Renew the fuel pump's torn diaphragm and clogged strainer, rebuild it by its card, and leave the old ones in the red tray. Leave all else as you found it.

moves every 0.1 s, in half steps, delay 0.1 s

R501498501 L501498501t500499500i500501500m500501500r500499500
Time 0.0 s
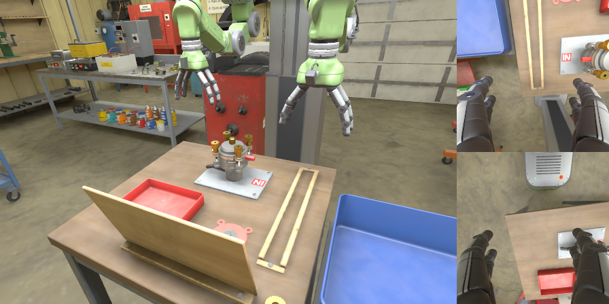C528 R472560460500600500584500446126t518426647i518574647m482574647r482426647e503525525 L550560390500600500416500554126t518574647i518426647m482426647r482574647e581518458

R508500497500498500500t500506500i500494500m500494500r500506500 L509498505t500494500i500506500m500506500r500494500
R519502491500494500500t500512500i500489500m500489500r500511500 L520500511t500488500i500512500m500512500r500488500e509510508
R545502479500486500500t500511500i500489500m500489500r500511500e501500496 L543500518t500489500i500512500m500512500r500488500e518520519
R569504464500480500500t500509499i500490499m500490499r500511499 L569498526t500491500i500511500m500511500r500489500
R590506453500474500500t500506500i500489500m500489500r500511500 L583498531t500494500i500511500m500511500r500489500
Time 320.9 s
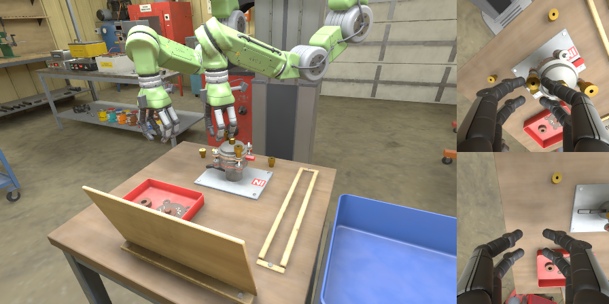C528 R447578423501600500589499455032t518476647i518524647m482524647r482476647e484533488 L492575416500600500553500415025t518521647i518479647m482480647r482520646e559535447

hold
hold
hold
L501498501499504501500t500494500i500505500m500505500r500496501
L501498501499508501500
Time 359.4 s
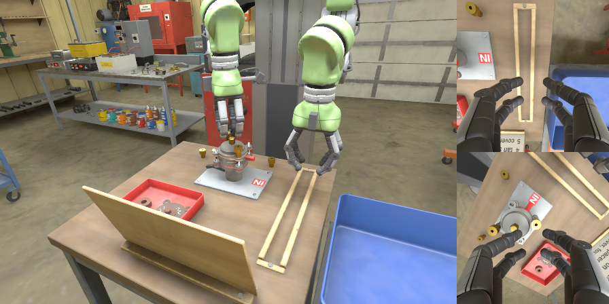C528 R498563396500600499526499403032t518476647i518524646m482521646r482479646e495528469 L544578373499600500589501455031t519524646i518476646m482476647r482524646e574537441

R480500533501410501500
R481510535500404500500
R483514536500402500500
R486514539501402501500
R487512543501404501500
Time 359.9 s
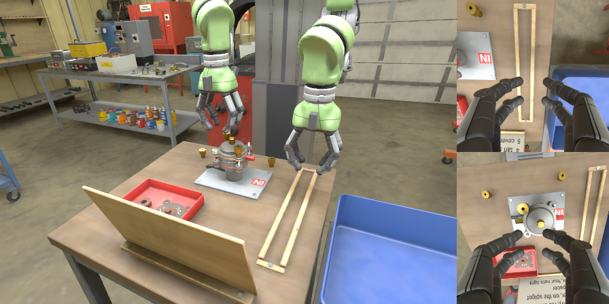C528 R493564405500600500591500458032t518476647i518524647m482523646r482477646e493525478 L544578373499600500589501455031t519524646i518476646m482476647r482524646e574537441

R487512546500404500500e499504542
R487512546500404500500e499512542
R486512550501404501500e500514544
R486512553501404501500e500510547
R485514554500404500500e502506551
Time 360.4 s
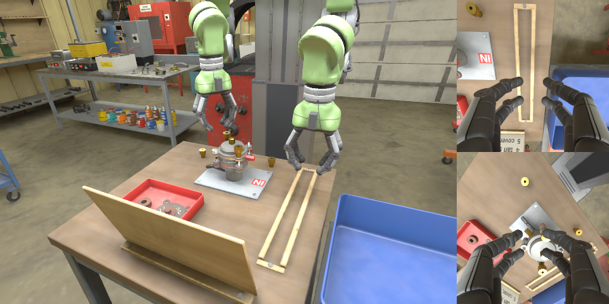C528 R489568418500600500589500545032t518476647i518524647m482523646r482477646e493526490 L544578373499600500589501455031t519524646i518476646m482476647r482524646e574537441

R484514556500402500500e503506552
R484512559501402501500e505506551
R479514560501404501500e506508552
R477518560501404501500e510506553
R474526560501404501500
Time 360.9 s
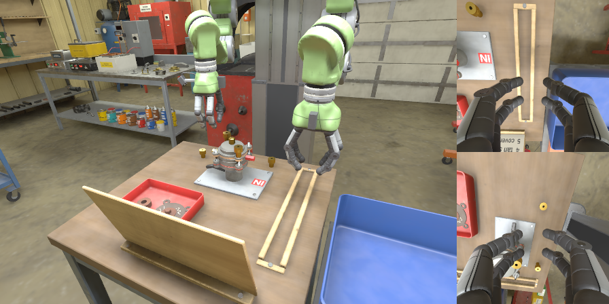C528 R483572433500600500518500598032t518476647i518524647m482523646r482477646e493528505 L545578373499600500589501455031t519524646i518476646m482476647r482524646e574538441

R475544553500414500500
R477566545500430500500
R485580530500452500500
R492582517501472501500
R497562509499488501500
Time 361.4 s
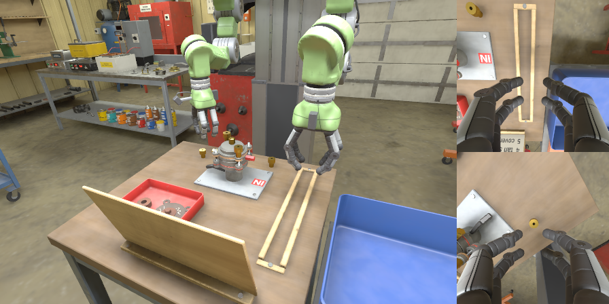C528 R478588444501600500455500589032t518476647i518524647m482523646r482477646e497531518 L544578373499600500589501455031t519524646i518476646m482476647r482524646e574538441

R499538504
R500518503
R501504501500500500500
hold
hold
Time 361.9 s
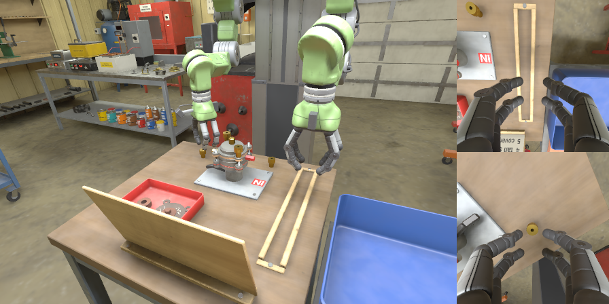C528 R477596445500600500452500588032t518476647i518524647m482523646r482477646e498534519 L544578373499600500589501455031t519524646i518476646m482476647r482524646e574538441

R501504501500508500500
R503510500500516500500e499520499 Le500498500
R504518498500516500500
R504522498500514500500
R503522500500510500500
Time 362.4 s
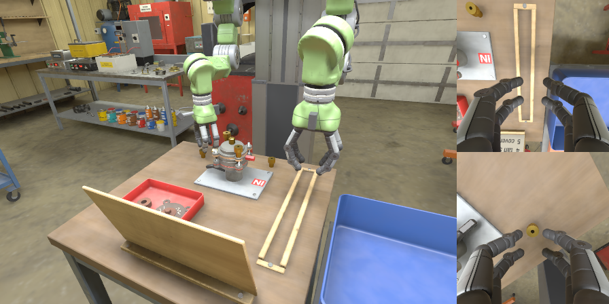C528 R478599444500600500463500593032t518476647i518524647m482523646r482477646e497538519 L544578373499600500589501455031t519524646i518476646m482476647r482524646e574538441

R501516501
R500508503
hold
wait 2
Rt500505500i500495500m500495501r500504501
Rm500491501r500509501
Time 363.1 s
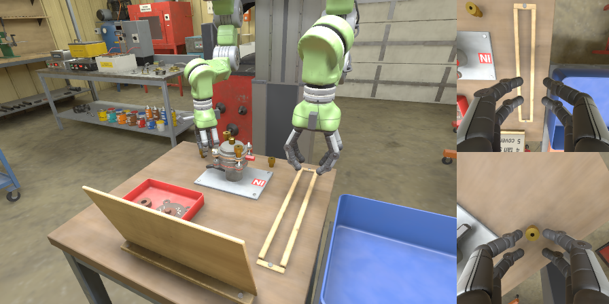C528 R478602444500600500464500593032t518476647i518524647m482523646r482477646e497539519 L544578373499600500589501455031t519524646i518476646m482476647r482524646e574538441

Rt500505500i500495500m500496500r500504500
Rt501505500i500495500m500494500r500506500
Rt501505500i500495500
R501498501t500504499i500494498m500493498r500507498
R501486501t500509496i500486494m500485494r500515494
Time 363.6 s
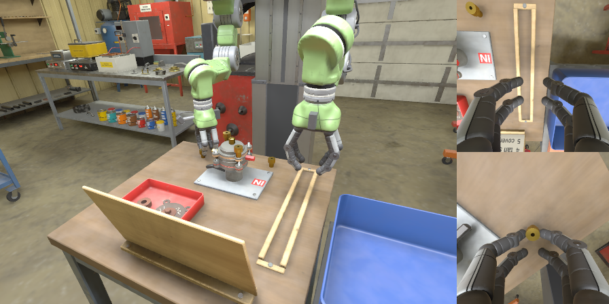C528 R478602444500600500464500593018t519483647i518518647m482515647r482485647e497539519 L544578373499600500589501455031t519524646i518476646m482476647r482524646e574538441

R501470501t500514493i500478490m500479490r500521490
R501450501500498500500t500513494i500482492m500486493r500514493
R503436500500496500500t500514494i500481492m500489495r500511495
R504428498500494500500i500479492m500488495r500512495
R507426498500492500500t500515494i500478491m500487494r500513494e494486489 Le500498500
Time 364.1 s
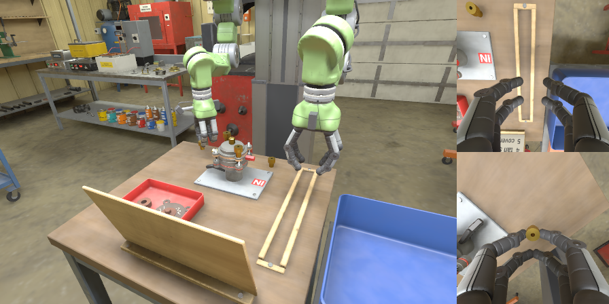C528 R478592444500600500463500593016t519485646i518516646m482505643r482494643e497536519 L544578373499600500589501455031t519524646i518476646m482476647r482524646e574538441

R511420494500486500500
R517420488501478501500t500514495i500480492m500489495r500511495
R526424481501462501500t500512495i500482493m500491496r500509496e488470472
R537434472500446500500t500511496i500484494m500492497r500508497e486482465
R550458461501428499500t500509497i500486495m500495498r500505498e487492455
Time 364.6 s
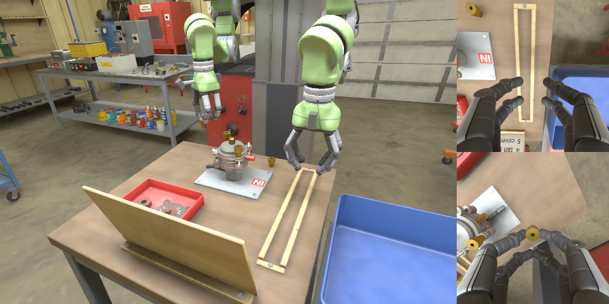C528 R482571441499600500446500584016t519485646i518516646m482505643r482494643e495529514 L544578373499600500589501455031t519524646i518476646m482476647r482524646e574537441

R558482453501412499500t500508497i500488496m500496498r500504498e490494449
R559494446500404500500t500507497i500490497m500498499r500502499e495498446
R560498441500400500500t500506498i500492498m500500499r500501500e499498442
R560498438499400499500t500505498i500493498m500501500r500499500e505492439
R559500440499406499500e508486442 Le499508499
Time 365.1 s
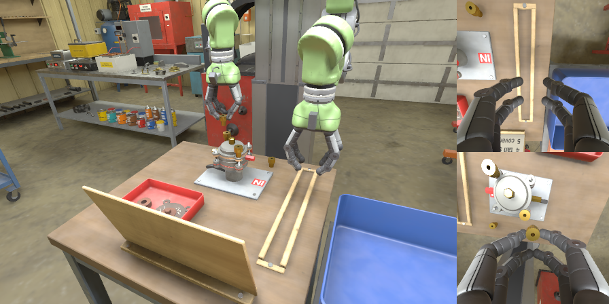C528 R497565428499600501402499518017t519484647i518517647m482507644r482493644e493527500 L544578373500600500589500455031t519524646i518476646m482476647r482524646e574537441

R549510447499420499500r500499500
R538520456499436499500t500506498i501491497m500498500r500502500
R522526474499460499500t500508498i501489496m500496499r500504499
R510528490497482497500t500508497i501488495m500495498r500505498
R503518500t500507497i501490496m500497499r500503499
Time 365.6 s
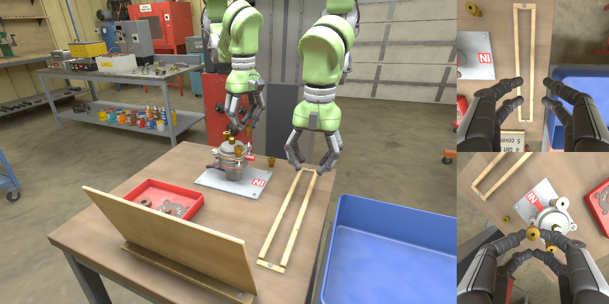C528 R509570415499600501412500452017t519484647i518517647m482507644r482493644e496526488 L545578373499600500589501455031t519524646i518476646m482476647r482524646e574538441

Rt500505498i501492497m500500499r500500499
Rt500504498i501494498m500502500r500498500
Rt500504499m500502501r500498501
Rt500506498i501491497m500498500r500502500
R497500500500492500500t500510496i501486495m500493497r500507497
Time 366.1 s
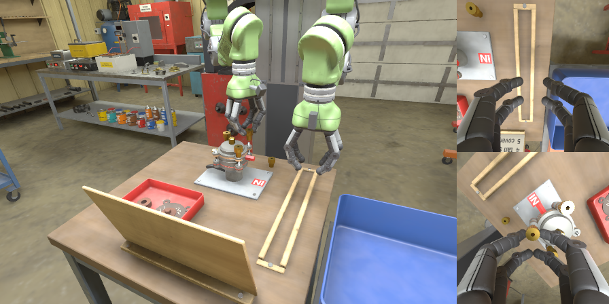C528 R510571415500600500413500451017t519484647i518517647m482508644r482492644e496527488 L544578373499600500589501455031t519524646i518476646m482476647r482524646e574538441

R497502500500482500500i501486495m500492497r500508497
R496504502500472500500t500508497i501488496m500496498r500504498e499486501 Le500502500
R494506500500468500500i501490496m500498499r500502499
R496508502500476500500t500506498i501490497
R499510501499488501500i501491497m500499500r500501500
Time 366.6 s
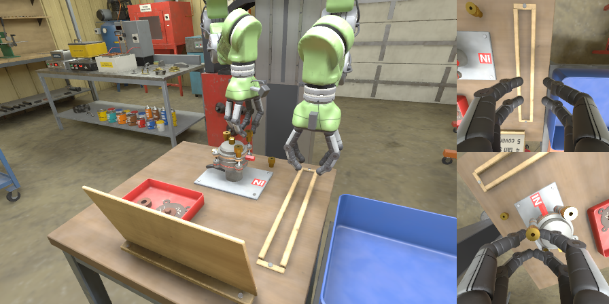C528 R509572414500600500423500436016t519484646i518517646m482506644r482493644e496525488 L544578373499600500589501455031t519524646i518476646m482476647r482524646e574538441

R499510501i501491497
R499510501i501491497
Rt500505498i501492497m500499499r500501499
Ri501493498m500500499r500500499
Ri501494498m500501500r500499500
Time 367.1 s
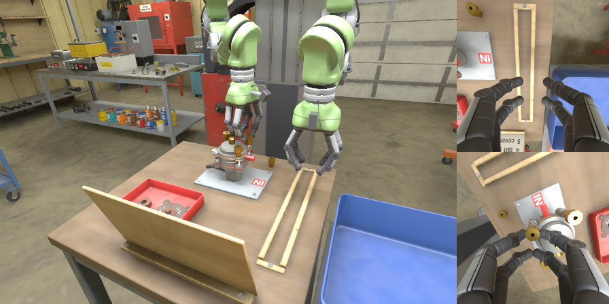C528 R508575414500600500427500432017t519484647i518517646m482507644r482493644e495524489 L545578373499600500589501455031t519524646i518476646m482476647r482524646e574538441

Rt500507498i501492497m500498500r500501500
Rt500510496i501487495m500494497r500506497
R501500501500504500500t500511495i501485494m500492496r500508496
R503500503500518500500t500510496i501486495m500494497r500507497
R507498507500558500500i501487495m500495498r500505498
R514498508500596500500t500512496i501484494m500492497r500509497
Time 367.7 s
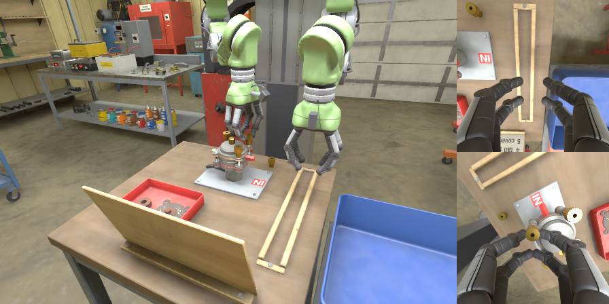C528 R509575415500600500414500448016t518484646i518516646m482506643r482494643e496526489 L544578373499600500589501455031t519524646i518476646m482476647r482524646e574538441

R519500506500612500500t500512495i501483493m500491496r500509496
R520498502499616499500i501484493m500492496
R518498498499618499500t500510496i501485494m500494497r500506497
R517498494500616500500t500509497i501487495m500495498r500505498
R515498490500616500500i501488496m500496498r500504498
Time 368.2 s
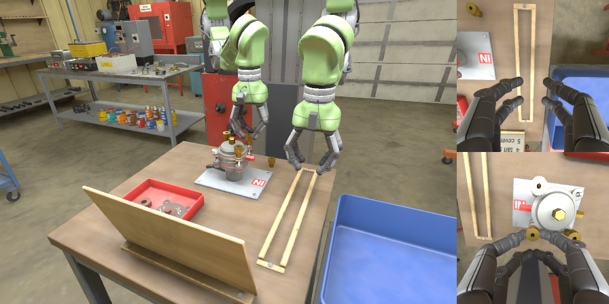C528 R514575415500600500409500542016t518484646i518516646m482506644r482494644e496531488 L544578373499600500589501455031t519524646i518476646m482476647r482524646e574538441

R514500488500616500500t500508497i501488496
R509500487500616500500i501489496m500497499r500503499
R505500483500616500500t500506498i501490497m500498500r500502500e505508480
R502500483500616500500i501491497m500499500r500501500e504502481
R498498485500616500500t500505498i501491497e502502483
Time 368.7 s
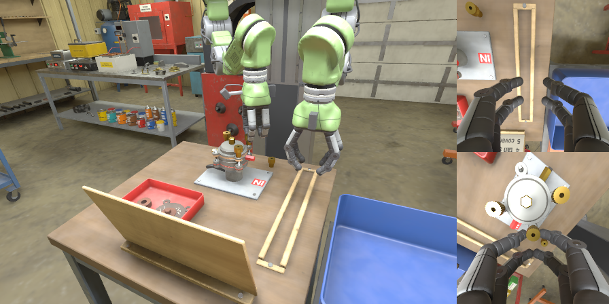C528 R516575410500600500495500600017t518485646i518517647m482507644r482493644e498535482 L545578373499600500589501455031t519524646i518476646m482476647r482524646e574538441

R492500485500618500500t500504499i501492498m500500499r500500499e501502484
R491500486500616500500i501494498m500501500r500499500e500498489
R487498491499616501500t501504499i501494498r500498500e498500490
R483498492499616501500i501493497r500500501e496502493
R483500495499616499500t500505498i501492498m500499500r500501500e496500496
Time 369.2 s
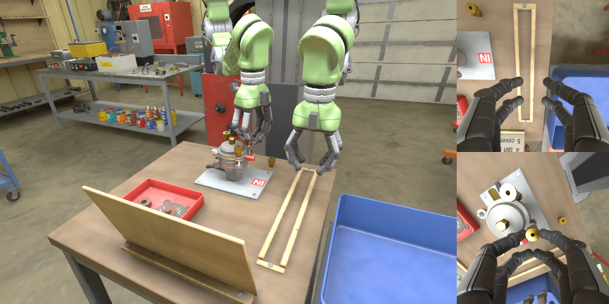C528 R514575406499600500587500549017t518484647i518517647m482508644r482492644e499535479 L545578373499600500589501455031t519524646i518476646m482476647r482524646e574538441

R483500501499608499500t500505498i501492498e496502499
R489498503500568500500i501493498
R496500502500526500500
Rt500504498i501494498m500501500r500499500
Ri501494498
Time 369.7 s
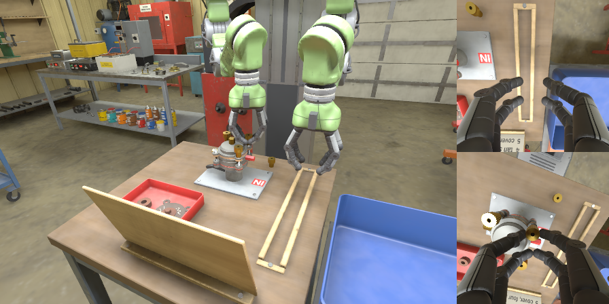C528 R511575406500600500599500488017t518483647i518517647m482508644r482492645e498535478 L545578373499600500589501455031t519524646i518476646m482476647r482524646e574538440

Rt500503499i501496498
R500498503500496500500t500501500i500499500
R503498503500484500500t500500501i500501500
R510498504500444500500t500499500i500501500m500501500r500499500
R516498507500404500500t500498500i500502500m500502500r500498500
R517498508499388501500t500498499i500503500m500503500r500497500
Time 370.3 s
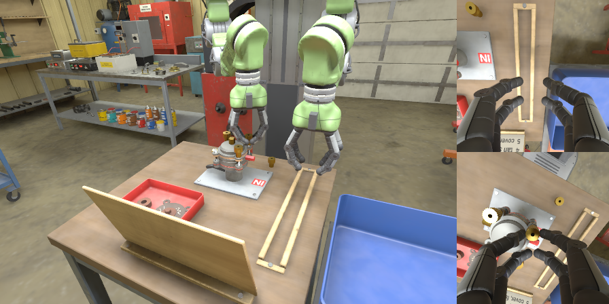C528 R512575406500600500600500508020t518482647i518518647m482508644r482491645e498534478 L544578373499600500589501455031t519524646i518476646m482476647r482524646e574538440

R516498512500384500500t500496499i500504500m500504500r500496500
R513498515500384500500t500498500i500502500m500506501r500494501
R509498517500384500500i500499500m500508501r500493501
R505500518500384500500i500499500m500507502r500494502
R504500520500384500500t500501500r500495501
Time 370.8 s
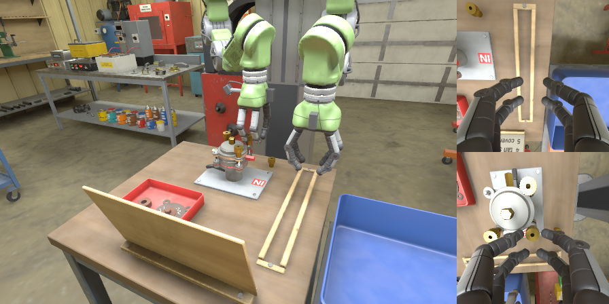C528 R516575409500600500540500592027t518479647i518522647m482515645r482485645e498530482 L545578373499600500589501455031t519524646i518476646m482476647r482524646e574538440

R499500521500384500500m500503501
R495498520500382500500
R491498519500382500500e495498514 Le500498500
R488498516500384500500e495508512
R486500512500384500500e495506509
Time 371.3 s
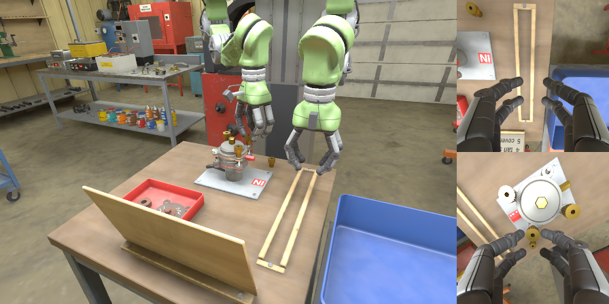C528 R515575414500600500428500569025t518479647i518521647m482520646r482480646e497527488 L545578373499600500589501455031t519524646i518476646m482476647r482524646e574538441

R485500508500384500500e496502507
R482500505500384500500e496500504
R482498502500382500500e497498500
R483498498500386500500e497494497
R484500496500392500500e497484497
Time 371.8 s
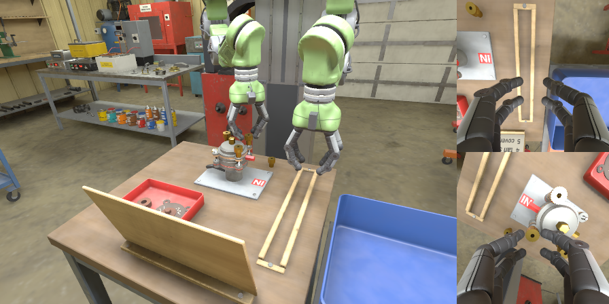C528 R511575415500600500403500477025t518479647i518521647m482520646r482480646e496527489 L544578373499600500589501455031t519524646i518476646m482476647r482524646e574538441

R491500497500430500500
R497500500500474500500
hold
hold
R500498503499506501500t500503500i500497500m500498500r500501500
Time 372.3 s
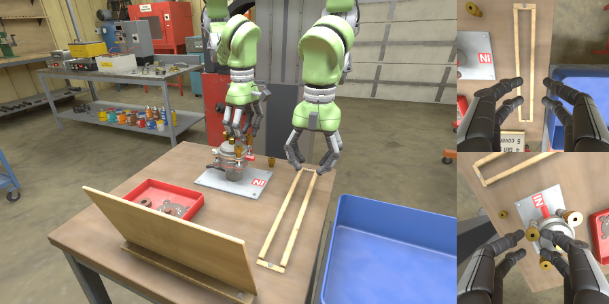C528 R509575414500600500427500431025t518479647i518521647m482520646r482480646e496525489 L545578373499600500589501455031t519524646i518476646m482476647r482524646e574538441

R502498504499508501500t500506500i500494500m500495500r500504500
R502500504500510500500
R502498504500520500500t500501500m500496500r500504500
R507498507500558500500t500504498i500494497m500496498r500504498
R514500508500594500500t500512495i500485493m500487494r500512495
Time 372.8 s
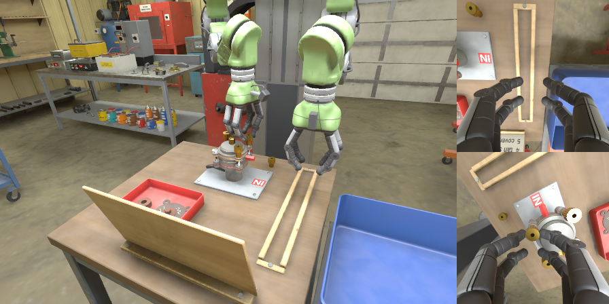C528 R509575414500600500421500439019t518483647i518517647m482515646r482484646e496525489 L545578373499600500589501455031t519524646i518476646m482476647r482524646e574538441

R517500505500610500500t500518492i500477489m500480490r500520491
R517498502500616500500t500518492i500476489m500482491r500518492
R518498498500616500500t501518492i500475489m500488494r500513494
R517498494500616500500
R514498491500616500500
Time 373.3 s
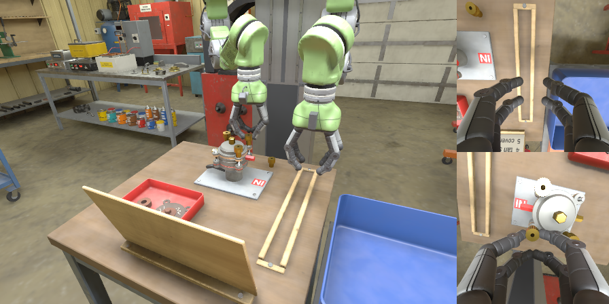C528 R513575415500600500406500534016t518484646i518516646m482505642r482494642e497530488 L545578373499600500589501455031t519524646i518476646m482476647r482524646e574538441

R511498488499616501500
R508498486499616501500
R505498486499616499500e505506483 Le500502500
R501498484499616499500e502498486
R497498486500616500500e502500483
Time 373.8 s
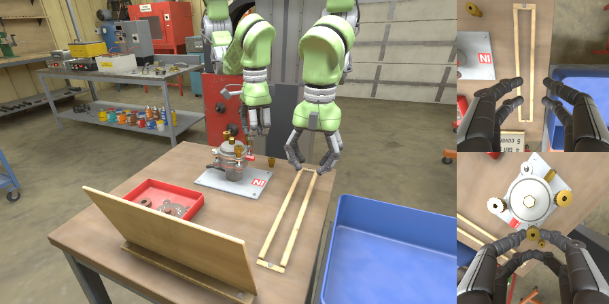C528 R516575411500600500486500599016t519485646i518516646m482505642r482494642e498535482 L545578373499600500589501455031t519524646i518476646m482476647r482524646e574538441

R494498486499614501500t500516493i500476489m500489495r500511495e501502484
R490498488499616501500e500500489
R487498491500616500500e498498490
R484498493500616500500e497500492
R483498498500616500500t500516494i500477490m500490496r500510496e496500496
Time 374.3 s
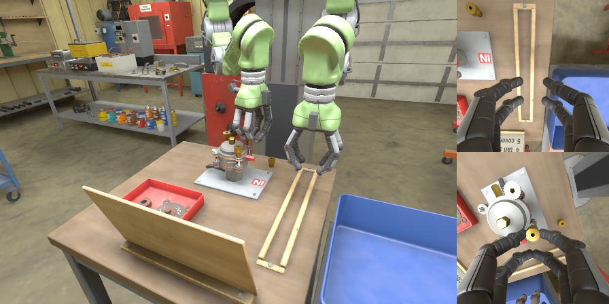C528 R514575407500600500582500558016t519484646i518516646m482505642r482494642e498535479 L545578373499600500589501455031t519524646i518476646m482476647r482524646e574538441

R483498501500608500500t500515494i501478490m500491496r500509496e496498502
R490498502499566501500i501478491e497498503
R497498503499524501500t500514495i501480492m500493497r500507497e499498501
Rt500513495i501482493m500495498r500506497
Rt500512495i501483493m500496498r500504498
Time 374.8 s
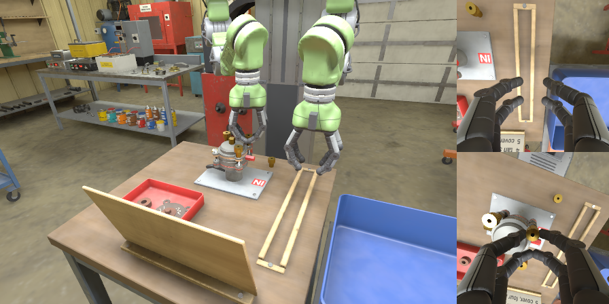C528 R511575406499600500599501488016t519484647i518516646m482505642r482494643e498534479 L545578373499600500589501455031t519524646i518476646m482476647r482524646e574538441

Rt500509497i501488496m500497499r500503499
R500498503500496500500t500503499i500496499m500499500r500501500
R503498503500484500500t500499500i500501500m500501500r500500499
R509498503500446500500t500499500r500499500
R514498505500406500500t500498500i500501500m500502500r500498500
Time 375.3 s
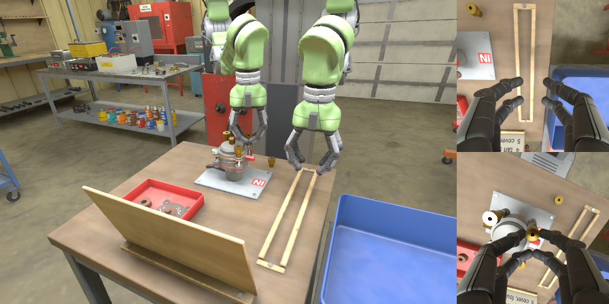C528 R512575406499600500600501499019t519483647i518518647m482507643r482492643e498534479 L545578373499600500589501455031t519524646i518476646m482476647r482524646e574538441

R517500508500386500500t500498500i500502500m500502500r500498500
R515500511500384500500t500496499i500503499m500503500r500497500
R513500515500384500500i500503499m500503500
R511498518500384500500t500499500i500501500m500507502r500494502
R506498520500382500500t500501500m500508502r500493502
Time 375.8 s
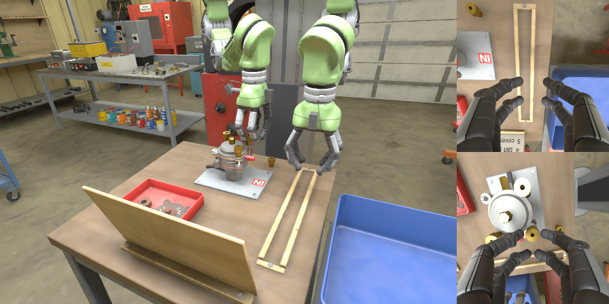C528 R516575408500600500550500587027t519478646i518521646m482510643r482489643e498530481 L545578373499600500589501455031t519524646i518476646m482476647r482524646e574538441

R502498518500382500500m500508502r500493502
R499498518500384500500m500506502r500495502
R495500520500384500500r500496502e496498516
R491500519500384500500e496506513
R488498516500382500500e495506512
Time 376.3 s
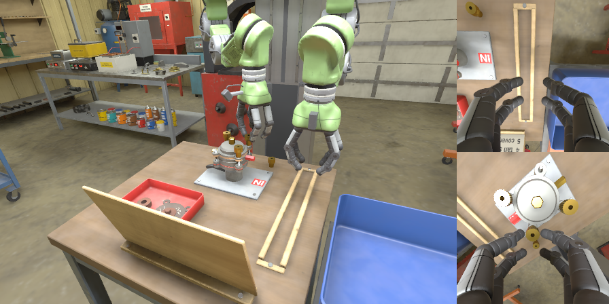C528 R515575413500600500436500577025t519479647i518521647m482519646r482480647e497527487 L545578373499600500589501455031t519524646i518476646m482476647r482524646e574538440

R486498512500382500500r500499500e496500510
R483500509501384501500m500501500e496500507
R482500505501384501500e497502503
R482500502500382500500e497498503
R483498498500382500500e497496500
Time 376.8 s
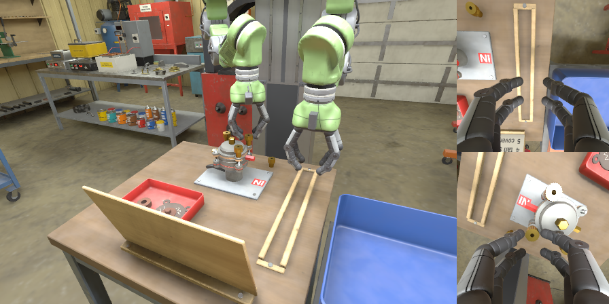C528 R510575415500600500403500477025t519479647i518521647m482520646r482480647e496527489 L545578373499600500589501455031t519524646i518476646m482476647r482524646e574538441

R486498495500392500500e499480499 Le500502500
R491500497500432500500
R497500500500476500500
R500500503
hold
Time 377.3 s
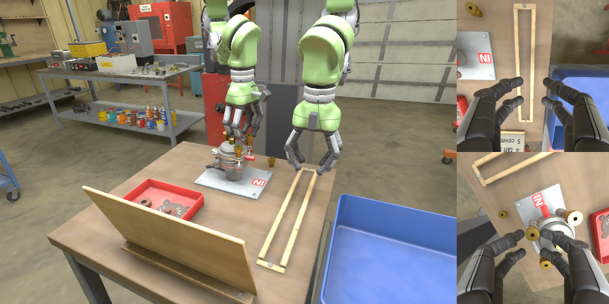C528 R508575414500600500427500432025t519479647i518521647m482520646r482480647e496524489 L545578373499600500589501455031t519524646i518476646m482476647r482524646e574538440

Rt500503500i500497500m500498500r500503500
R500498503500504500500t500505500i500495500m500496500r500506500
R500498503500508500500t500505500i500495500
R502498504500510500500i500496500m500496500
R504500504500520500500t500504499i500494498m500496499r500505498e500514500
R509500505500556500500t500510496i500485494m500487495r500513494 Le499496499
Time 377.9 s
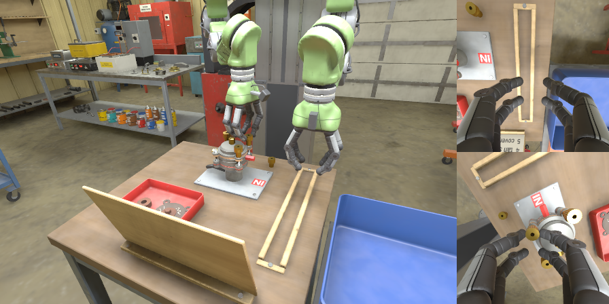C528 R509575414500600500424500435019t519483647i518518647m482517646r482485647e496524489 L545578373499600500589501455031t519524646i518476646m482476647r482524646e574538440

R513498507499594501500t500516492i500476488m500480490r500521489
R517498505499612501500i500477489m500483492r500517492
R519498504499614499500t500517493i500477490r500512495
R517498499499616499500t500517493i500476489m500487495r500512495
R515498495500616500500t500518493i500475489m500487494r500513494
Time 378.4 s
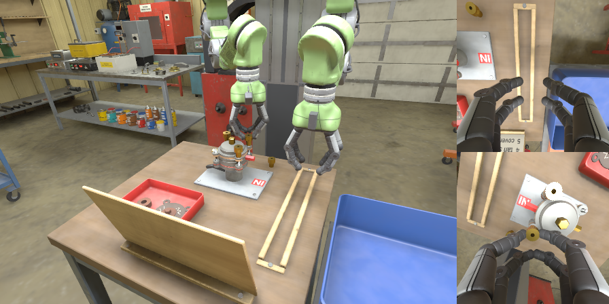C528 R513575415500600500403500523016t519484646i518516646m482507642r482496642e497531488 L545578373499600500589501455031t519524646i518476646m482476647r482524646e574538441

R514496491500616500500
R512498490500614500500t500516493i500477490m500489494r500511494
R509498487500614500500t500514494i500480491m500491496r500508496e506508481
R505498486500616500500t500512495i500483493m500495498r500505498e505500483
R501498484497616500500t500510496i500485494m500496499r500503499e504498484
